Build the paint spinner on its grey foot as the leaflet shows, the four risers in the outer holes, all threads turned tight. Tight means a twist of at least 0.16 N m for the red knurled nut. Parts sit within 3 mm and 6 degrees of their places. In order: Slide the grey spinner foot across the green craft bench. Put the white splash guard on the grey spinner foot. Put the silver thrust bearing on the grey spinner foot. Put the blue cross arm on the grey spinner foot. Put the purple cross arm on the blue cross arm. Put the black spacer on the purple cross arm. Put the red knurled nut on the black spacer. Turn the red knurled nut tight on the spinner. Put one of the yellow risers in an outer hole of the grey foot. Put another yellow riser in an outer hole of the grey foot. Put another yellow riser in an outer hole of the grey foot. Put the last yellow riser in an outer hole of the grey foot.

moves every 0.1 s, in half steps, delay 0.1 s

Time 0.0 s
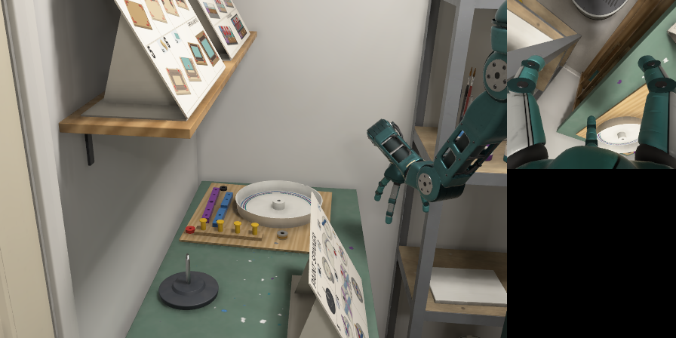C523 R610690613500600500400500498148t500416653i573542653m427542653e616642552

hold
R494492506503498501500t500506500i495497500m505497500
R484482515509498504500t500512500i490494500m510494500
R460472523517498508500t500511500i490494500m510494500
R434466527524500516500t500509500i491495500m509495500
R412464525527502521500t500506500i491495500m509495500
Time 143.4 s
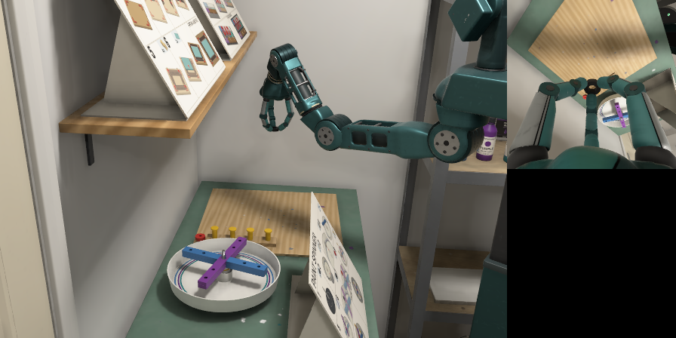C523 R519642662500600501527500404021t500483652i517510652m482510652e560631614

R500456500i490496496m511492494e500456500
R502458501i490496496m511492494e502456501
R500460500i490496496m511492494e502458501
R500464500i490496495m511492494e502462501
R500470500i490496495m511492494e502470501
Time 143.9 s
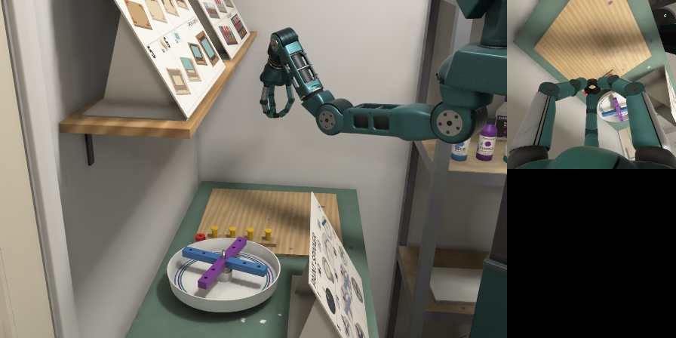C523 R519632662500600501527501404021t500483652i517510652m482510652e560621614

R500478500i490496495m511492494e500478500
R500488500i490497496m511493494
R500494500i490497496m511492494
Ri490497496m511493494
Ri490497496m511493495
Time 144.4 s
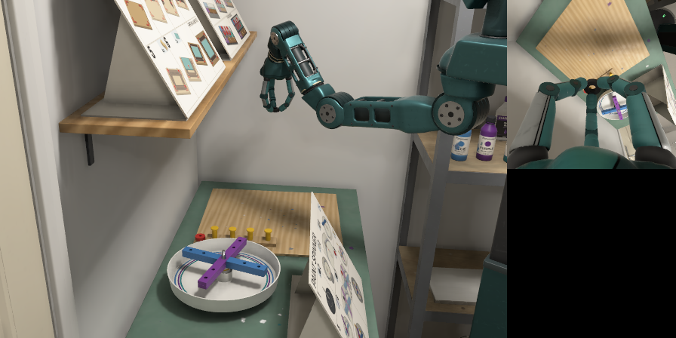C523 R519628662500600501527501404021t500483652i517510652m482510652e560617614

Ri490497496m511492494
Ri490497496m511492494
R500504500497502501500i490497496m511492494
R499520497495510503500i490497496m511492494
R498542493491518503500i490497496m511492494
R495570488484530505500i490497496m511492494
R491592482477540507500i490497496m511492494
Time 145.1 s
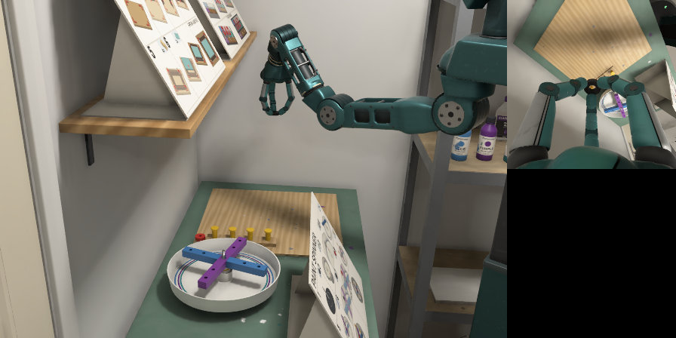C523 R519633661499600497520497402021t500483652i517510652m482510652e560619614

R486606477477548507500i490497496m511492494
R482608471476554509500i490497496m511492494
R473602465478556510500i490497496m511492494
R466596460480558511500i490497496m511492494
R457588455482560511500i490497496m511492494
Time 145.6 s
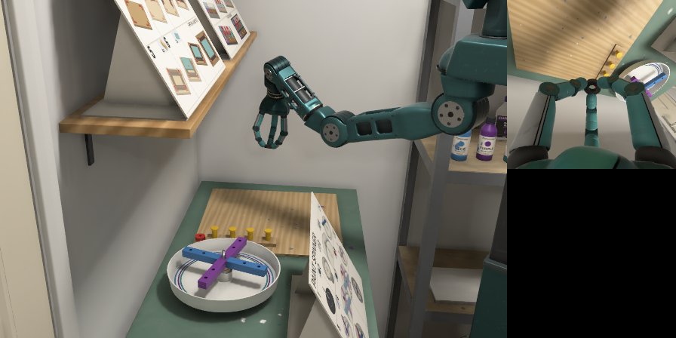C523 R514659654485597480478477405021t500483652i517510652m482510652e563631612

R448578452484562512500i490497496m511492494
R441566448486564512500i490497496m511492494
R434554444486564512500i490497496m511492494
R427540438488562513500i490497496m511492494
R423528432490562514500i490497496m511492494
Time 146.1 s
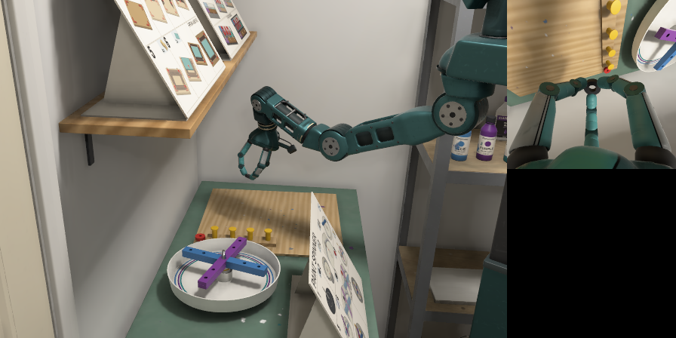C523 R499679641463591480435460436021t500483652i517510652m482510652e561637604

R421518425488564513500i490497496m511492494
R422508421487564515500i491497496m511492494
R425496416486562512500i491497496m511492494
R431492412484562510500i491497496m511492494
R440486408481562509500i490497496m511492494
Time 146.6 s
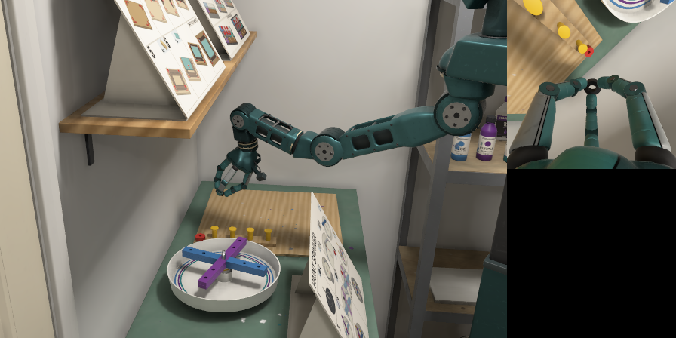C523 R478683621446584497417446484021t500483652i517510652m482510652e554636593

R452488406479562506500i490497496m511492494
R464488405479560502500i491497496m511492494
R474490406476560497500i491497496m511492494
R488494409473560494500i491497496m511492494
R502500413472558489500i491497496m511492494
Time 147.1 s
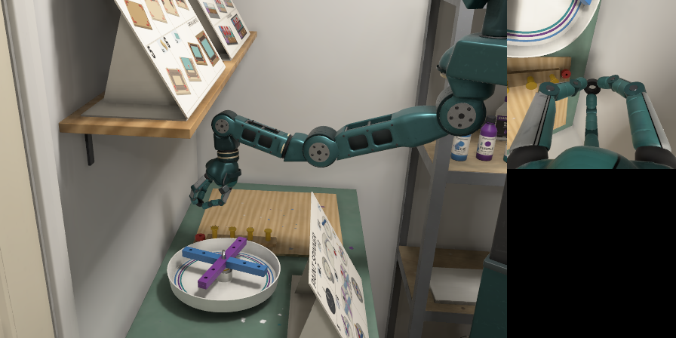C523 R466680597447584513426446540021t500483652i517510652m482510652e547631580

R515508417474556484500t499509496i491497496m511492494
R524510422473556479500t499509496i491497496m511492494
R534516425472554477500i491497496m511492494
R542520431473552473500i491497496m511492494
R550522438474550469500i491497496m511492494
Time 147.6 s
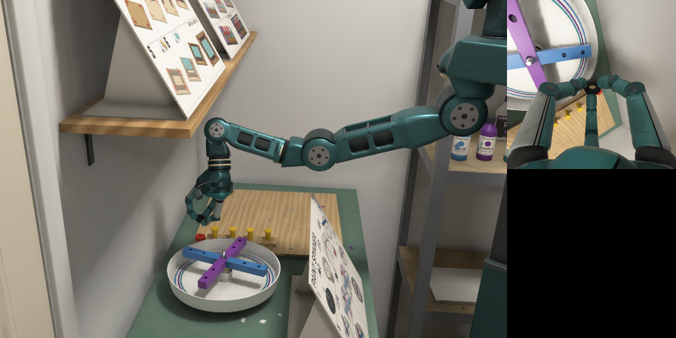C523 R470682575468594514452471583021t500483652i517510652m482510652e545631572

R553520445475546467500i491497496m511492494
R547520456478538470500i491497496m511492494
R535514469484528476500i491497496m511492494
R522508482491516487500i491497496m511492494
R511504493495506494500i491497496m511492494
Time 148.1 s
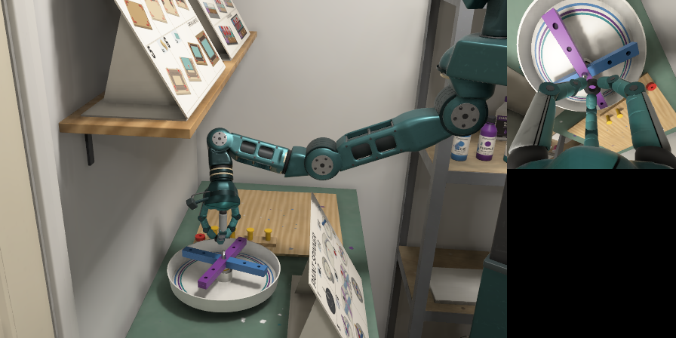C523 R483687561497600502483498599021t500483652i517510652m482510652e547635569

R504500499i491497496m511492494
Ri491497496m511492494
R500500500i491497496m511492494
Ri491497496m511492494
R500500500i491497496m511492494
Rt499509496i491497496m511492494
Rt499509496i491497497m511492495
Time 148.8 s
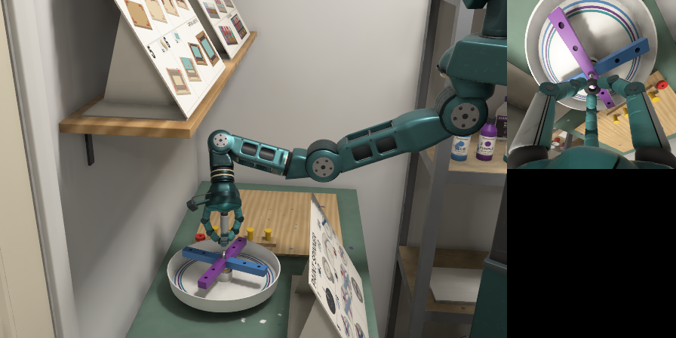C523 R484688560500600500486500599021t500483652i517510652m482510652e547637569

Rt499509496i491497497m511492495
R500502500t499509496i491497496m511492494
R501512498499500497500t499508496i491497496m512492494
R501522498499500496500t499508496i491497496m511492494
R499524497499500497500t499508496i491498496m511492494
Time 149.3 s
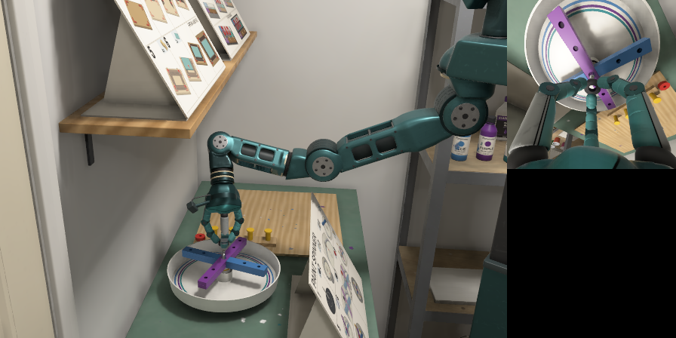C523 R485690559501600499486501599021t500483652i517510652m482510652e547636570

R499522497t499508496i491498496m511492494
R500520500t499508496i491498496m511492494
R502520501t499508496i491498496m511492494
R502524501t499508497i491498497m511492494
R500524500t499508497i491498497m511492494
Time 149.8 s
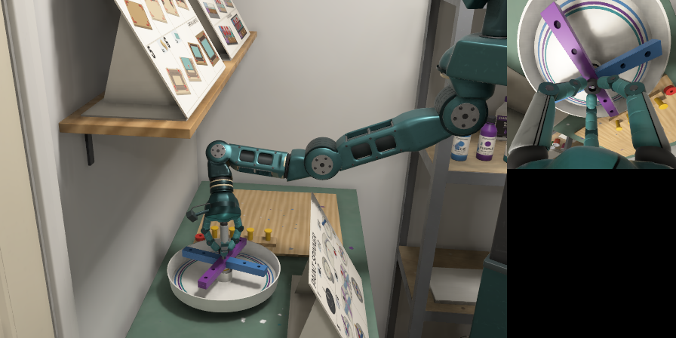C523 R485695559501600499486502599021t500483652i517510652m482510652e547635570

R500518500t499508497i491498497m511492494
R498510499t499508496i490497496m511492494e496484501
Rt499508496i490497496m511492494e494486500
Rt499508496i490497496m511492494
Rt499508496i491498496m511492494
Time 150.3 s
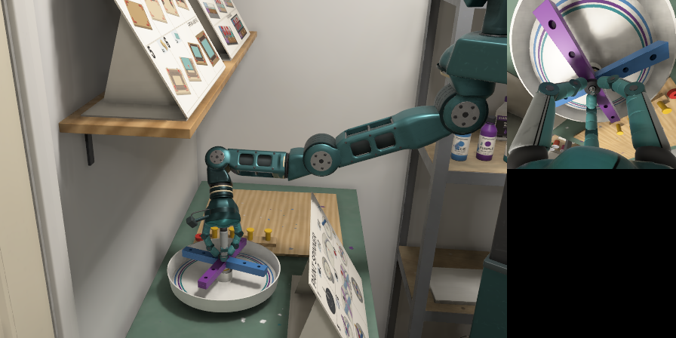C523 R484699559502600499486502599021t500483652i517510652m482510652e546633570

Ri491498496m511492494
Ri491498496m511492494
Rt499508497i491498497m511492494
Rt499508497i491498497m511492494
Rt499508497i491498497m511492494
Rt500506497i493498497m508494496
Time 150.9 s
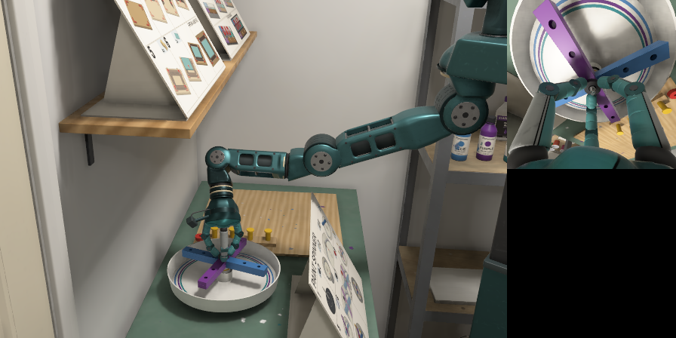C523 R484699559501600499486502599021t500483652i517510652m482510652e546633570

Rt500502499i498499499m502498499
Rt500499500i501500500m499500500
Rt500499500i501501500m499501500
Rt500498500i502501500m499501500
Rt500497500i502501500m498501500
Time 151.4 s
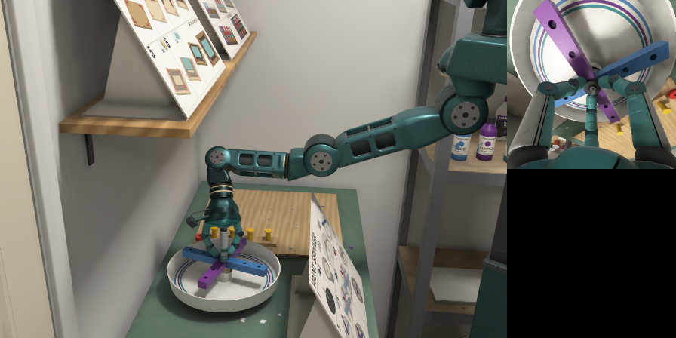C523 R484699559501600499486502599025t500481652i519511652m481511652e546633570

Rt500494500i504502500m496502500
Ri503502500m497502500
Rt500496500m499501500
hold
hold
hold
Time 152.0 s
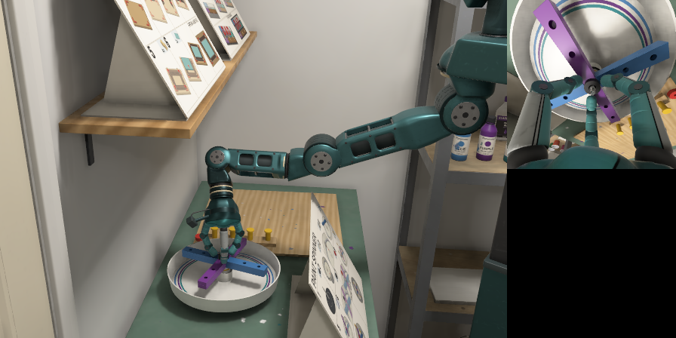C523 R484699559501600499486502599034t500475652i522513652m478513652e546633570

R500482506500506500500t500496500i503502500m497502500
R495462515500514500500t500491500i508504500m492504500
R486446540497532501500t500488500i510506500m490506500
R479440562497550503500
R473444582495564503500
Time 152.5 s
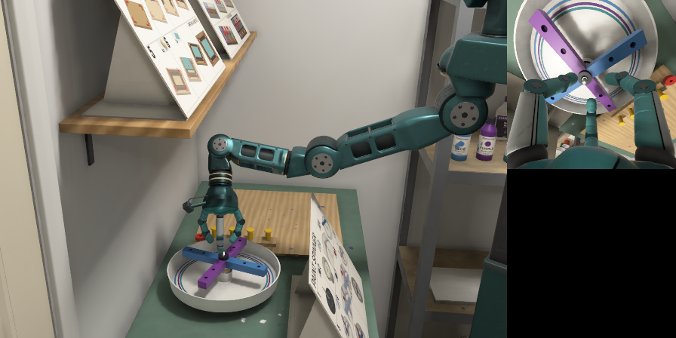C523 R482690565500600498503502600052t500465653i530517652m470517653e547635572

R469452587494570505500t500499500
R467458588496572505500
R469464587496572505500
R469468587496572505500
R469474587496572505500
